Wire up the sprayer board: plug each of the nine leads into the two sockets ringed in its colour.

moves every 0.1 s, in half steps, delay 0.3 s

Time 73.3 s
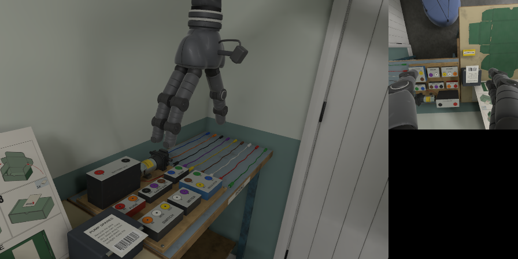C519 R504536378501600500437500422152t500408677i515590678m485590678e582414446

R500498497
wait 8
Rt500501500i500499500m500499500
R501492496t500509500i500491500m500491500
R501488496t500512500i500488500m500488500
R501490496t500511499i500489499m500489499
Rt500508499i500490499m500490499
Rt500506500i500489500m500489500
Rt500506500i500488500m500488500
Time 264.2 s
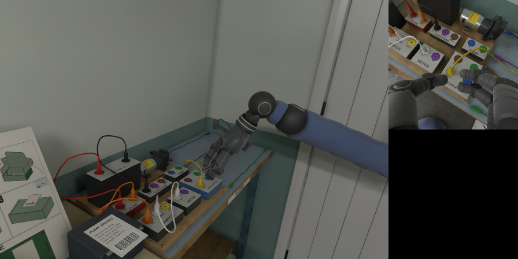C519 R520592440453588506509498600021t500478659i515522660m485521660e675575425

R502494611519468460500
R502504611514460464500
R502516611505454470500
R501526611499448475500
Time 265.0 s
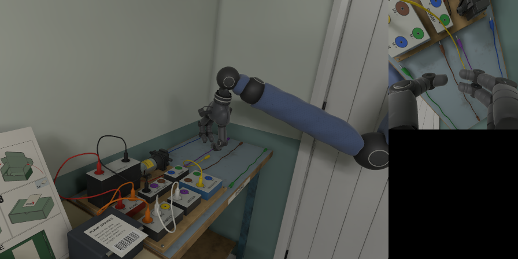C519 R523590487490598517451481585020t500478659i515521660m485521660e649567443

R497556546487466490500
R498538518492480497500
R501516502497492499500
R503502497
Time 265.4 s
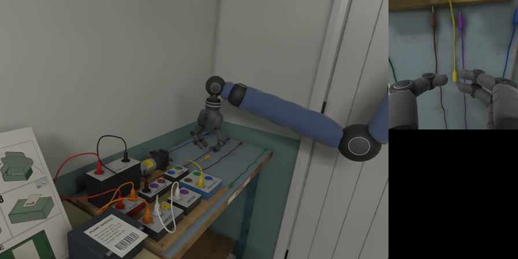C519 R523604506499600502423498563020t500478659i515521660m485521660e635561444

hold
hold
R503512503500498500500
R504526505t500504498i500497499m500497499
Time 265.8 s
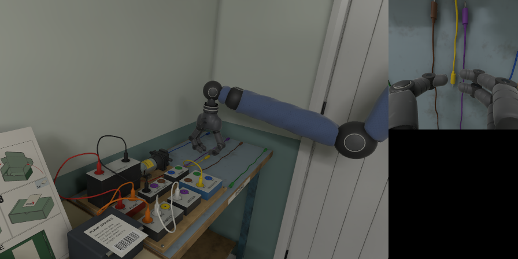C519 R523608507500600500419500559020t500478659i515521660m485521660e633559445

R503526503500498500500t500502500i500498500m500498500
R503520501t500505497i500496498m500496498
R502516499t500499500i500500501m500500501
R501512497t500499501i500500501m500500501
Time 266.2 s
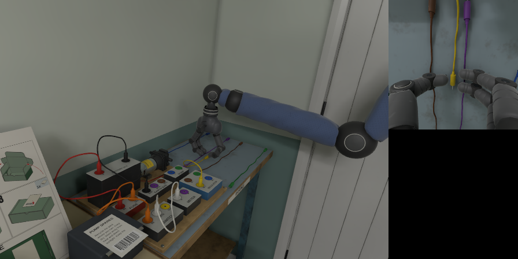C519 R523613508501600500418501558017t500479658i515519660m485520660e634559446

R500506496i500501501m500501501
hold
hold
Rt500502500i500498500m500498500
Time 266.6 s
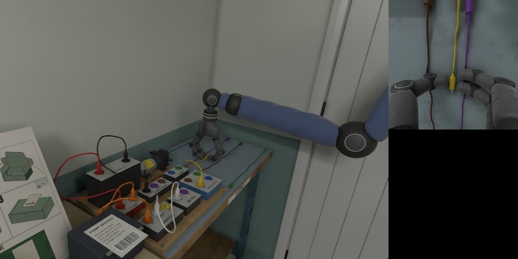C519 R523616508500600500418500558015t500480658i515518660m485518660e635560448

Rt500505500i500496500m500495500
hold
Rt500504500i500496500m500495500
Rt500503500i500496500m500495500
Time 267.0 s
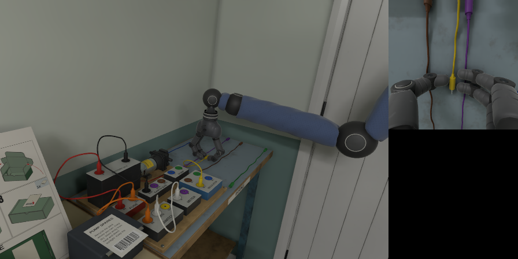C519 R523616508500600500418500558014t500481658i515517660m485518660e635560448

Rt500498500i500496500m500500501
Ri500495500m500501500
Ri500495500
Ri500495500
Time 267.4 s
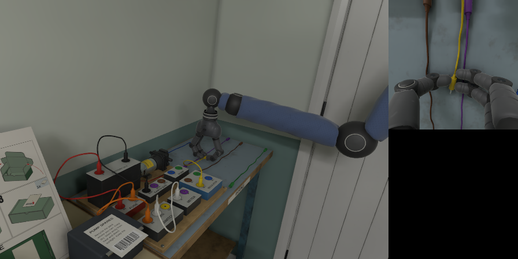C519 R523616508500600500418500558006t500485659i515514660m485514660e635560448

Ri500495500
Ri500495500
Ri500495500
Rt500503499i500499499m500499500
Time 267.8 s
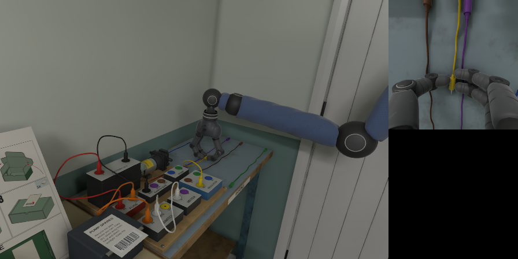C519 R523616508500600500418500558007t500483658i515510660m485514660e635560448

Rt500506498i500497498m500497499
Rt500508497i500495497m500495498
Rt500507497m500494498
hold
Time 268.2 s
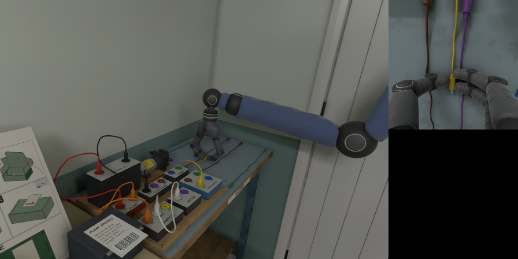C519 R523616508500600500418500558006t500483658i515509660m485514660e635560448

Rt500506497i500494497
hold
R503500497
R503494497
R503486497
R502476495501500502500
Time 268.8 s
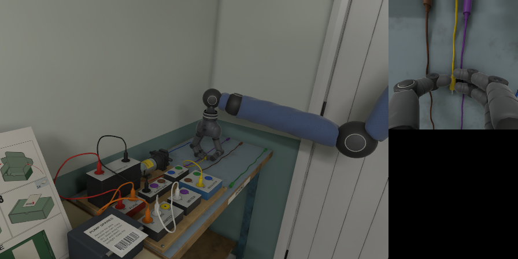C519 R523616508500600500418500558003t500485658i515509660m485513660e635560448

R502464495502502506500
R503440492505504509500
R506416489507508512500e501506476
R509402484508510516500e505508468
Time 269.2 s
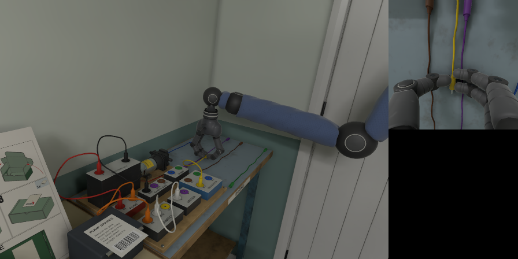C519 R523614508500600500418500558003t500485658i515509660m485513660e635560447

R508400477510510520500e515512468
R509398473511510522500e521514472
R508400467511510522500e520514475
R509404462511510522500e521512477
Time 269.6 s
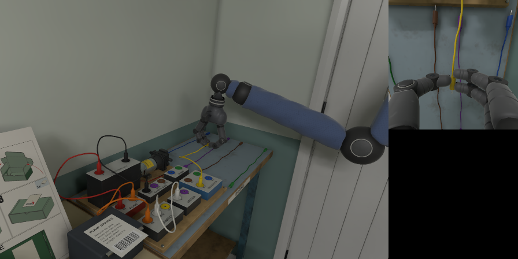C519 R524597506490599505422489561003t500485658i515509660m485513660e637562440

R510404460510510520500
R512406453508510520500
R514410447508508520500
R513414441505506519500
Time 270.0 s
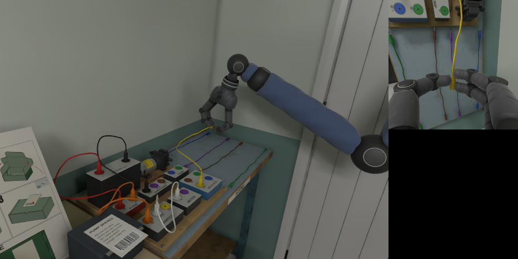C519 R525576500474595515430471565003t500485658i515509660m485513660e642566433

R515416438505506517500
R514418432505506517500
R517426429505506517500e518506497
R518432424502506516500e514506492
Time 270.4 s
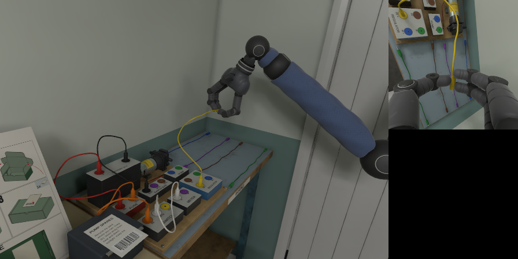C519 R527558491462590522439458567003t500485658i515509660m485513660e648568430

R517436418499504515500e511504496
R517444412499502513500e511504496
R516450408496502512500
R514460404496502512500
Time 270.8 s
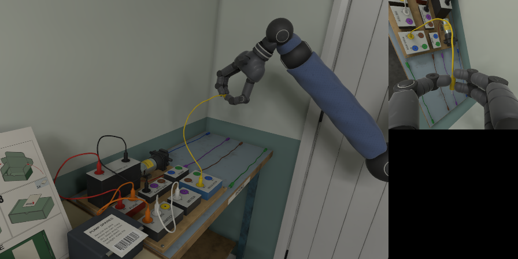C519 R530539474451582528450447568003t500485658i515509660m485513660e653570430

R511472401494500511500
R506486399491500510500e512504491
R500498395491498510500e511504496
R492514396491496510500e514504503
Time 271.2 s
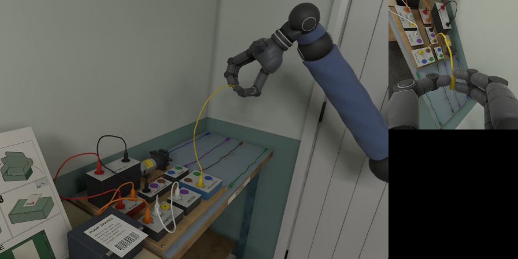C519 R533528454443577528457443570003t500485658i515509660m485513660e656571432

R483528401488496509500e514504509
R473542410486494508500e515502516
R466554419483492507500e515502522
R457564429481492507500e516500526
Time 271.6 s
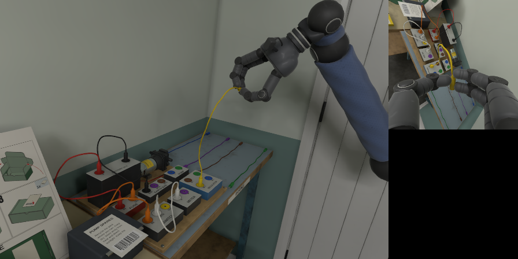C519 R533528432437574523461444573003t500485658i515509660m485513660e659571434

R450570438481490507500e514498529
R445574448479488506500
R441578459479488506500
R438580466477488507500
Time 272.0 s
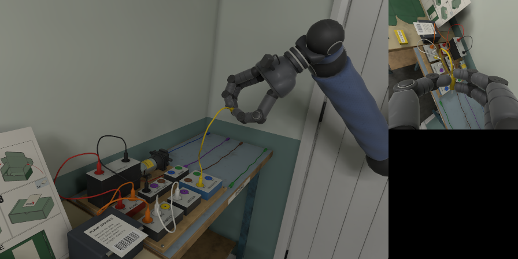C519 R525539415432572513462450578003t500485658i515509660m485513660e661571443

R435582476476486505500
R434584480474486506500e508514439
R435582487472486506500e496506461
R433582498472484505500e484498474
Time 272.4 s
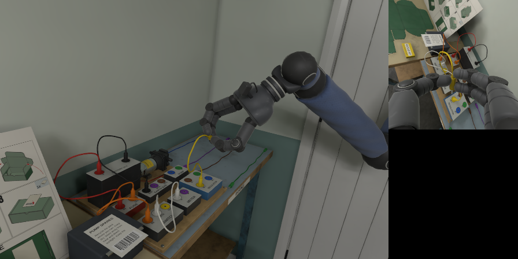C519 R514554406429571499458459581003t500485658i515509660m485513660e662570450

R436582506472484505500e472494483
R444576511472486505500e468492495
R455570511471486503500
R467558509471486503500
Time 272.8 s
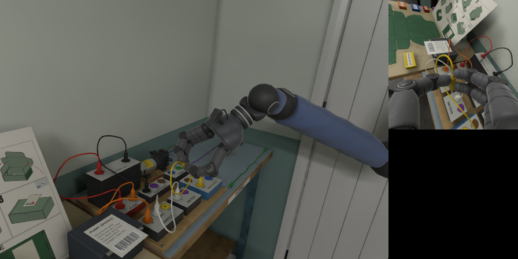C519 R497574402429566475449475583003t500485658i515509660m485513660e661571439

R481548507473486502500
R493534505479490502500
R499520503487494501500
R502510499
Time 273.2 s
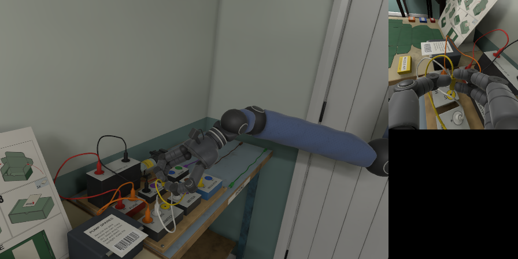C519 R486589403431556455441492580003t500485658i515509660m485513660e654569438

R502502499498500501500
R501498497
hold
hold
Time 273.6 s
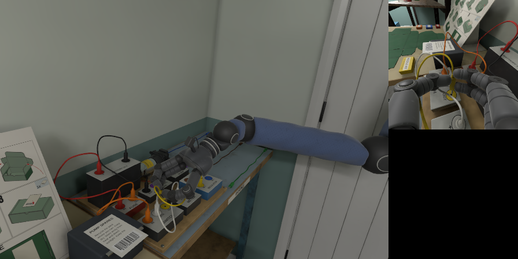C519 R485595404433550445437500577003t500485658i515509660m485513660e651568440

hold
R502508499
R503518497i500494498
R502516495i500495498
R500508496
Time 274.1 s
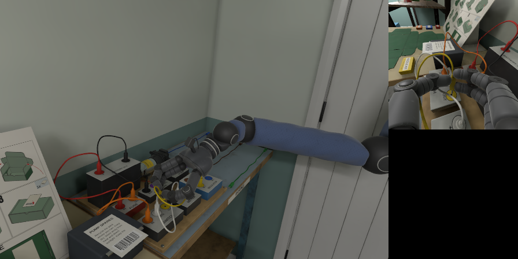C519 R485595404433550445437500577003t500485658i515509660m485513660e651568439

R499504496
R499502496t500505498m500496498
R504500500
R510498505
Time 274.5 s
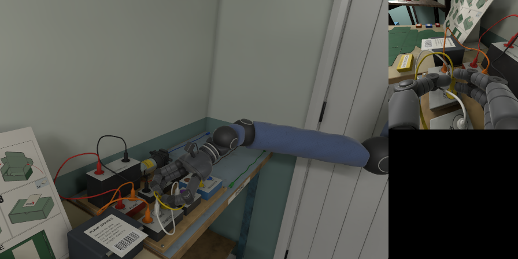C519 R485598404433550445437500577003t500485658i515509660m485513660e652568439

R513496506t500504498i500496498
R511496506m500498499
R511498506m500497499
R511500506
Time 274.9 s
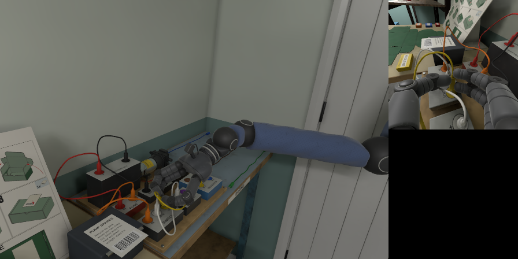C519 R486599404433550445437500577003t500485658i515509660m485512660e652569439

R509504507
R509506507t500506497i500495498m500496498
R511506506
R511504506503500497500
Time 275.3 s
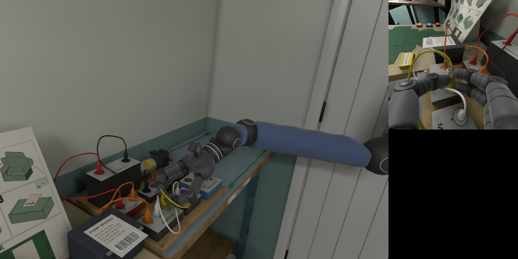C519 R488599405433550445437500577003t500485659i515508660m485512660e654569440

R506502504510500487500
R503498501517500478500
R501498497522500474500
R499498498522500474500
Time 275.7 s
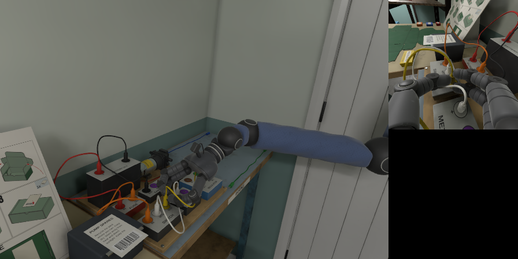C519 R490600407433551445437500577001t500485659i515508660m485509658e655569441

R500498500521498472500
R502498499523498472500
R499496498523500472500
R499498498522500474500
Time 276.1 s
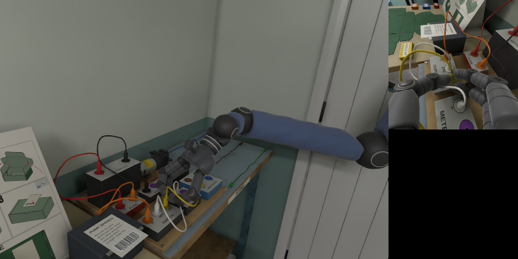C519 R490600407444569454437500578001t500484660i515508660m485508658e647566444

R499506498515500483500
R501514497
R504520499
R504522499
